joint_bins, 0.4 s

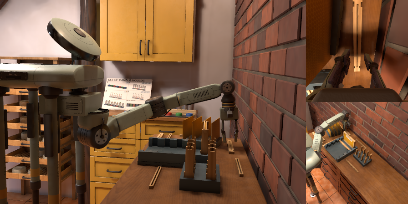R joints -55 104 79 60 83 102 82, 821 249 58, 9 0 -100, 100 0 9, 40. Torso joints 609. Base. Camera 707 -1307 411, -17 98 -12, 99 17 2

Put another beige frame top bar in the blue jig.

125 118 133 137 133 118 125 84 128 128 128 128
